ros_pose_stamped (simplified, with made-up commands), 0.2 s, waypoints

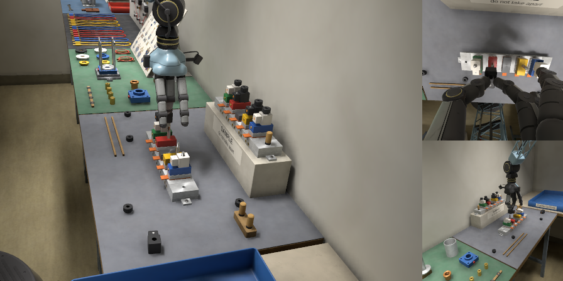R 616 -294 174, 0 0 -100, -39 -92 0, 5, tips 0 -17 176, 30 98 175, 0 11 179, -30 98 175. Camera -73 -1199 681, 62 63 -47, 74 -66 9
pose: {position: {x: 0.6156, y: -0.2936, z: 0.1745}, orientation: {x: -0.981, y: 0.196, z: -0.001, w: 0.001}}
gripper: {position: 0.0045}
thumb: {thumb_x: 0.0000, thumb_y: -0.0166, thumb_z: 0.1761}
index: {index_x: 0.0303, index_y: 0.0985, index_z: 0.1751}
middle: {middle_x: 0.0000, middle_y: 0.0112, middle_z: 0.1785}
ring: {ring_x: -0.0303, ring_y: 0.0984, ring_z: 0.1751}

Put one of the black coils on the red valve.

pose: {position: {x: 0.6208, y: -0.2996, z: 0.1682}, orientation: {x: -0.980, y: 0.197, z: -0.003, w: 0.001}}
gripper: {position: 0.0000}
thumb: {thumb_x: 0.0000, thumb_y: -0.0010, thumb_z: 0.1693}
index: {index_x: 0.0303, index_y: 0.0987, index_z: 0.1751}
middle: {middle_x: 0.0000, middle_y: -0.0111, middle_z: 0.1668}
ring: {ring_x: -0.0303, ring_y: 0.0986, ring_z: 0.1751}
